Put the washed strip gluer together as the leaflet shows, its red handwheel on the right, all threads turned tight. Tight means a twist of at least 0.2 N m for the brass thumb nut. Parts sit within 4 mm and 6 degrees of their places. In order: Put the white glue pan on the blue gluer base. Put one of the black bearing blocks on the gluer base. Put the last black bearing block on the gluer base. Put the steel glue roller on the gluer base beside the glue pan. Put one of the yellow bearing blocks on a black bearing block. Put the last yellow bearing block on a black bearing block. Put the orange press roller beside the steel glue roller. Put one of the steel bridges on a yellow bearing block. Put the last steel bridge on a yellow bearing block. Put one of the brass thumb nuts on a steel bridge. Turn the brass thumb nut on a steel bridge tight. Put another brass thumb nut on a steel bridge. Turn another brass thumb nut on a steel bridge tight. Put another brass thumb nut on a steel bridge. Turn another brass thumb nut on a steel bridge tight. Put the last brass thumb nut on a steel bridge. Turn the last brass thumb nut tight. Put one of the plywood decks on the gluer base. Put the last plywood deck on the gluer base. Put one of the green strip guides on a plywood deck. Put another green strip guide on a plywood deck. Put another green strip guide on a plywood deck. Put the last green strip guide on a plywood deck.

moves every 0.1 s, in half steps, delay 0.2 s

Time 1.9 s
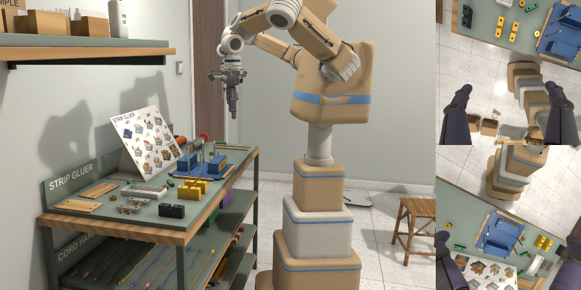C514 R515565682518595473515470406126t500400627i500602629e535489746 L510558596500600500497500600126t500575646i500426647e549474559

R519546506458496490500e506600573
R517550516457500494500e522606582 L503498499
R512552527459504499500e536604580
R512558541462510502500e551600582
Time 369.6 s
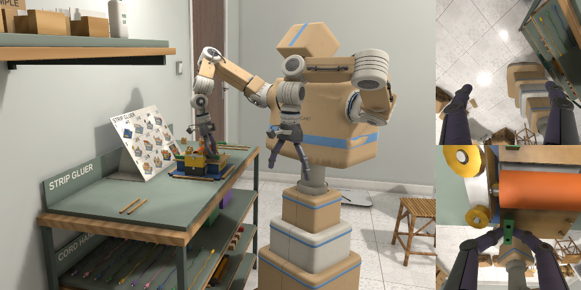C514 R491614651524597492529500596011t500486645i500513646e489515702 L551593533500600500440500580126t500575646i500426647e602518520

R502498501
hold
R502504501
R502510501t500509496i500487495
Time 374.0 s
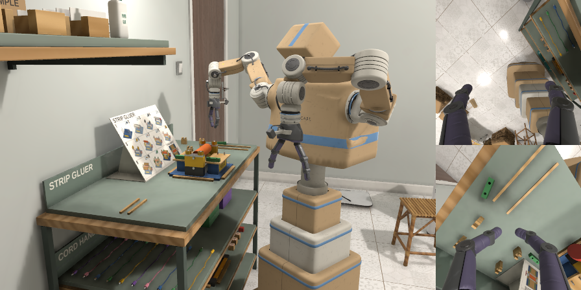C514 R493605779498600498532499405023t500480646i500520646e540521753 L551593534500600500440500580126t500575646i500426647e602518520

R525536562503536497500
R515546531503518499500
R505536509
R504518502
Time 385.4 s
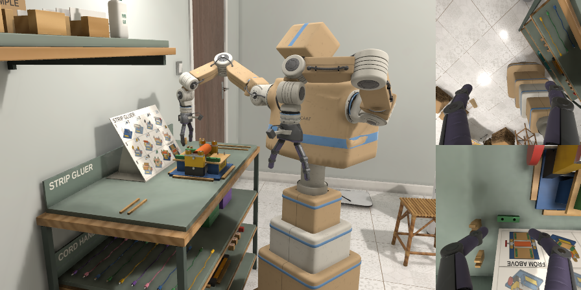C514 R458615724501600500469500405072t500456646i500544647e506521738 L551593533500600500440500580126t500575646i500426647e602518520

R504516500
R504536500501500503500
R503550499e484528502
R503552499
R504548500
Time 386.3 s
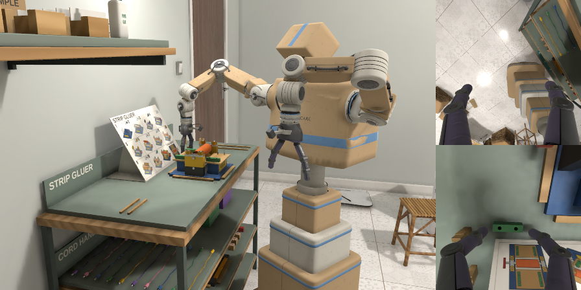C514 R458631724500600500469500405072t500456646i500544647e502531739 L551593533500600500440500580126t500575646i500426647e602518520

hold
R503496499
Rt500506500i500494500
Rt500512500i500488500
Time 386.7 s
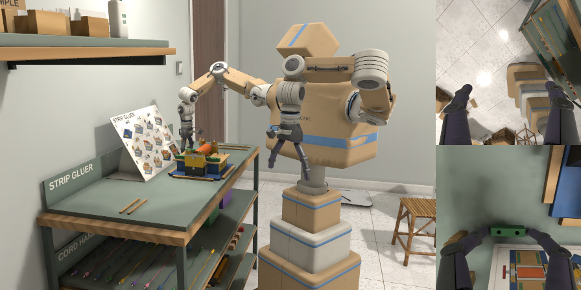C514 R458633724500600500469500405072t500456646i500544647e502532739 L551593533500600500440500580126t500575646i500426647e602518520

Rt500512500i500488500
Rt500502500i500496500
Rt500505499i500490498
Rt500510498i500483496
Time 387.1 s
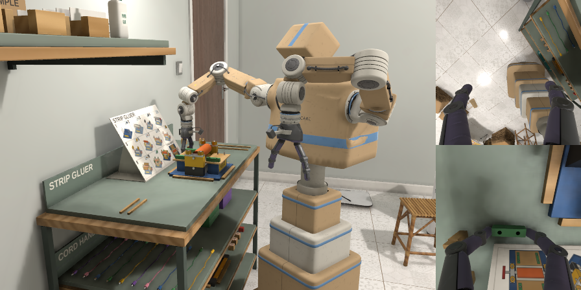C514 R458633724500600500469500405057t500464646i500537647e502532739 L551593533500600500440500580126t500575646i500426647e602518520

Rt500514498i500480496
Rt500515497i500480496
Rt500515497
Ri500480496
hold
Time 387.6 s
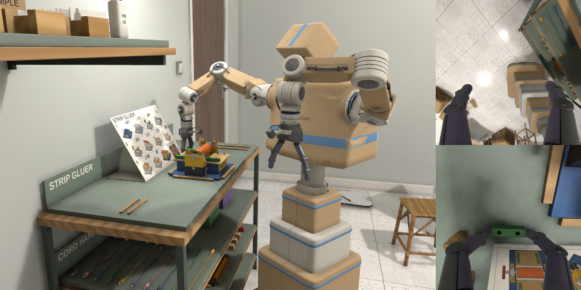C514 R458633724500600500469500405055t500465646i500536646e502532739 L551593533500600500440500580126t500575646i500426647e602518520

R504492500
R511474496
R517458492
R526478486
R532510484
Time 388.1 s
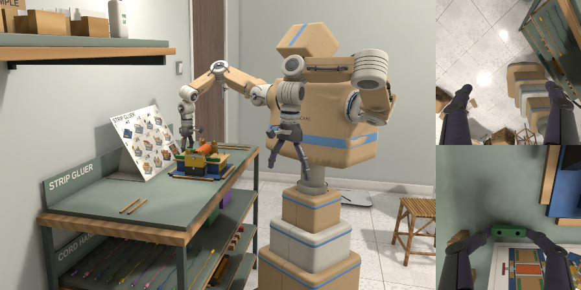C514 R459629723499600500469500405055t500465646i500536646e503529739 L551593534500600500440500580126t500575646i500426647e602518520

R525526489
R511522496
R504510500
hold
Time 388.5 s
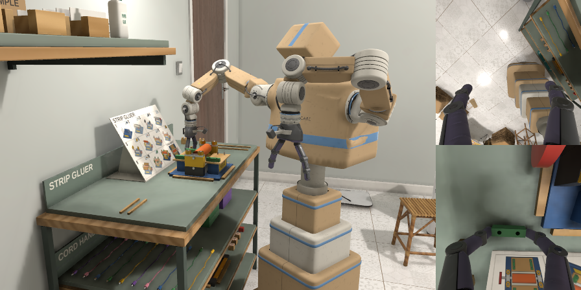C514 R463633721500600500469500405055t500465646i500536646e504530740 L551593534500600500440500580126t500575646i500426647e602518520

R504498500
hold
hold
hold
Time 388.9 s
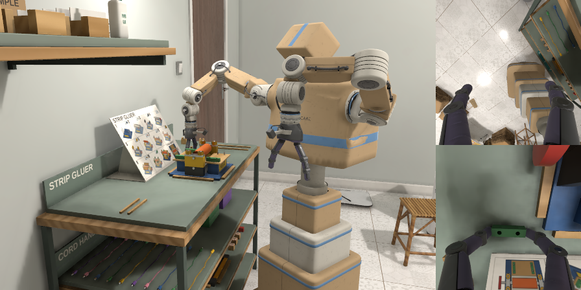C514 R463633721500600500469500405055t500465646i500536646e504531741 L551593533500600500440500580126t500575646i500426647e602518520

Rt500507499i500489499
Rt500499500i500499500
Rt500498500i500502500
Rt500496500i500504500
Rt500494500i500505500
Rt500494500i500505500
Rt500497500i500503500
Ri500501500
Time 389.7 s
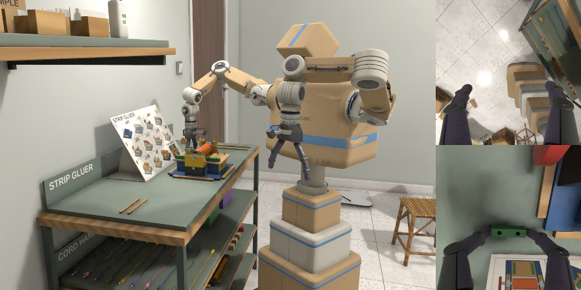C514 R463633721500600500469500405064t500459646i500540646e504531741 L551593534500600500440500580126t500575646i500426647e602518520

hold
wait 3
R503470499
R503446499501498503500t500501500i500499500
R504440500500484504500t500505500i500493500
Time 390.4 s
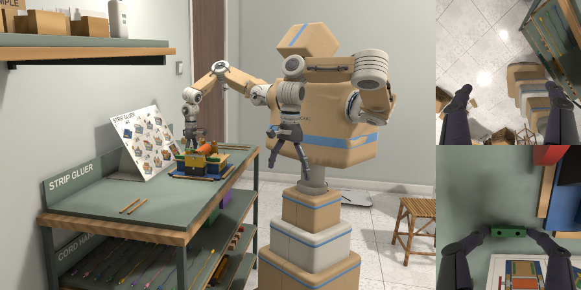C514 R463632721500600500469500405068t500457646i500542646e504529740 L551593534500600500440500580126t500575646i500426647e602518520

R506450501502466505500i500495500
R504464500501450507500i500494500
R504478500500440509500t500504500i500496500
R504486502500434511500i500495500
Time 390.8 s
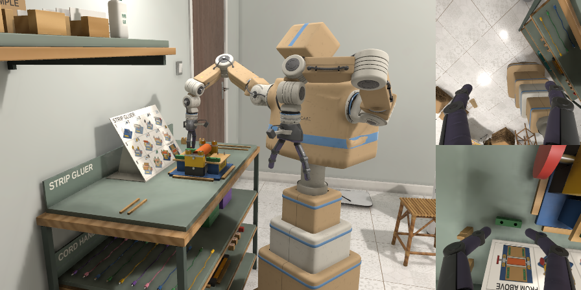C514 R463622721495600501490500400059t500462646i500537646e509521740 L551593533500600500440500580126t500575646i500426647e602518520

R504488502498432510500t500508499i500489498
R504490502496434509500t500501500i500499500e519482502
R504490502495434511500t500505499i500493499
R504490502495434511500t500503501i500499501
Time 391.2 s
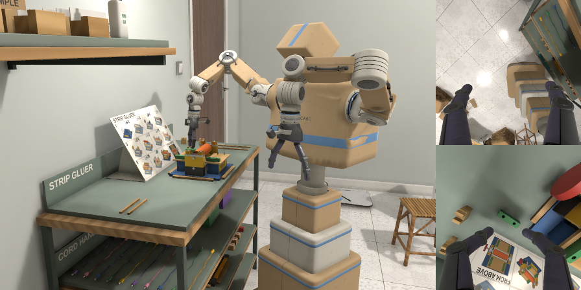C514 R463620721489599495538500407045t500468645i500529646e514517741 L551593534500600500440500580126t500575646i500426647e602518520

R504490502494432508500t500503500i500496500
R504490502492434507500t500506499i500491498
R502492501490436507500t500504500i500496500
R502492501490436507500i500497501
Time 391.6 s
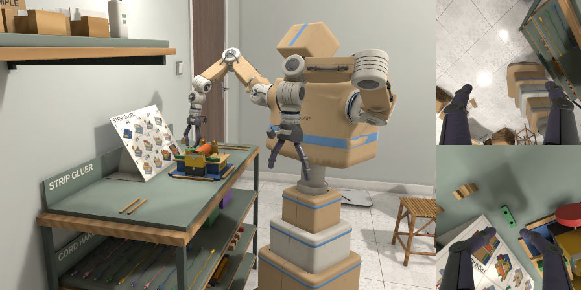C514 R464618721487598485576500435039t500471645i500526646e518515742 L551593533500600500440500580126t500575646i500426647e602518520

R502492501491444505500t500503501i500499502
R504490502495466502500t500500501i500500501
R504488502499488502500t500505499i500493498
R503486499t500501500i500499500
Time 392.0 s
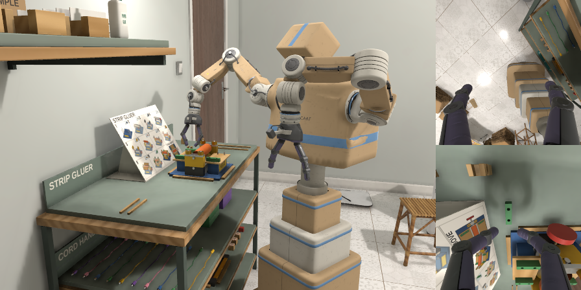C514 R464617721492597475595500468031t500475646i500523647e517515742 L551593534500600500440500580126t500575646i500426647e602518520

R503488499500500500500t500505499i500493498
Rt500500501i500503501
hold
Ri500504501
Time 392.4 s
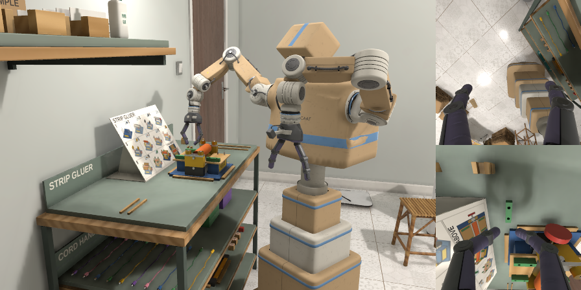C514 R464615721492597475595500469024t500478645i500519646e518514741 L551593533500600500440500580126t500575646i500426647e602518520

hold
R503500499
R504516502
R504536502
R504548502
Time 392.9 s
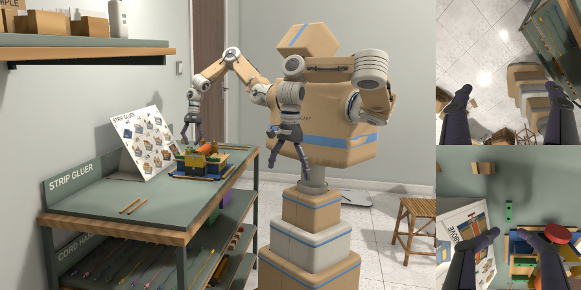C514 R463616721492597475595500469029t500477646i500522646e517515742 L551593533500600500440500580126t500575646i500426647e602518520

R504552502
R502548501
R503536499
R504526500
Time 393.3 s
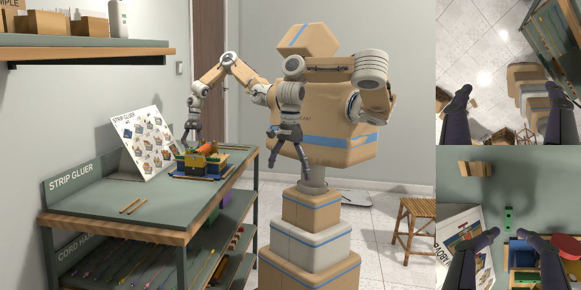C514 R464627721492597475595500469029t500477646i500522646e513522743 L551593534500600500440500580126t500575646i500426647e602518520

R504518500
R503510499
hold
hold
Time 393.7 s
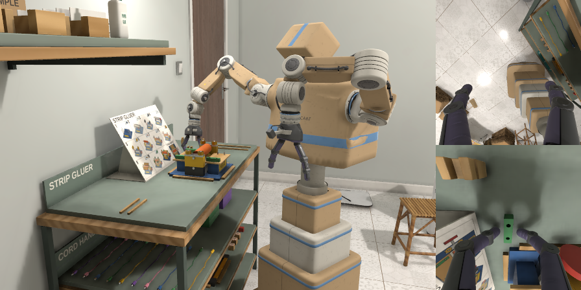C514 R464633721492597475595500469029t500477646i500522646e511525744 L551593533500600500440500580126t500575646i500426647e602518520

Rt500506500i500495500
R504496502500498500500
Rt500506500
Rt500506500i500495500
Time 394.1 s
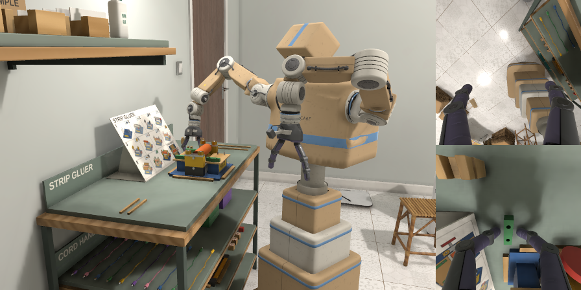C514 R464633721492597475595500469022t500481646i500520647e511525744 L551593533500600500440500580126t500575646i500426647e602518520

R503496499t500506500i500495500
Rt500506500i500495500
Rt500502499i500498499
Rt500506497i500491496
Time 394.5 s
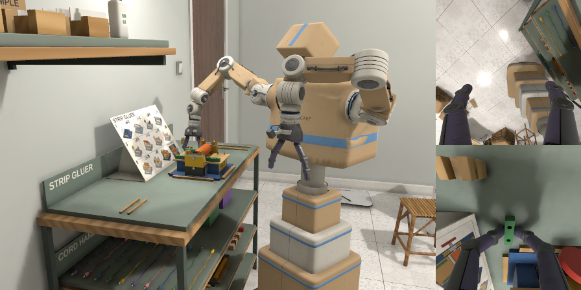C514 R464633721492597475595500469013t500487647i500516647e511525744 L551593533500600500440500580126t500575646i500426647e602518520

Rt500510495i500484493
Rt500513494i500480491
Ri500481492
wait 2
R503468499
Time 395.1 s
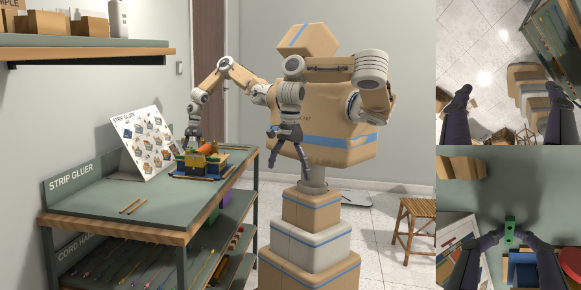C514 R464633721492597475595500470011t500488646i500515646e511525744 L551593533500600500440500580126t500575646i500426647e602518520

R503438499
R503408499
R503392497
R507386490500494500500
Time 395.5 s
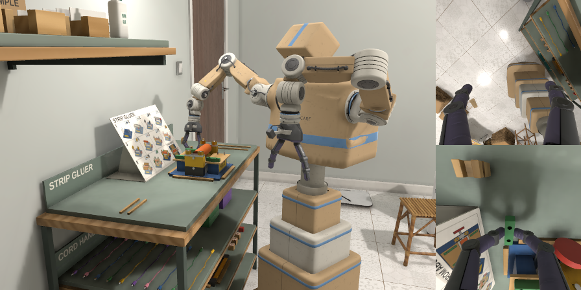C514 R464622721492597476595500469011t500488646i500515646e515518743 L551593533500600500440500580126t500575646i500426647e602518520

R513394475500482500500
R523420445500460500500
R534454415499440497500
R540476397499428497500e476486470
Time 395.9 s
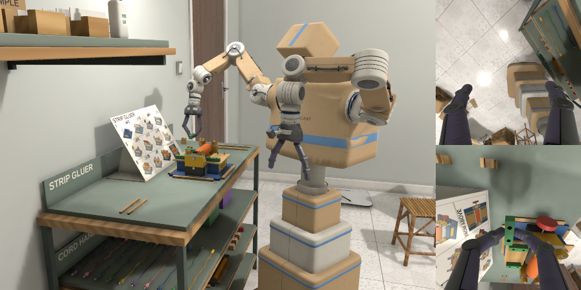C514 R466602715495597475599501483011t500488646i500515646e522506737 L551593533500600500440500580126t500575646i500426647e602518520

R541488395498424499500e467502481
R543490394498424499500e460502473
R544490393498422499500e451502463
R542490392500424500500e446504454
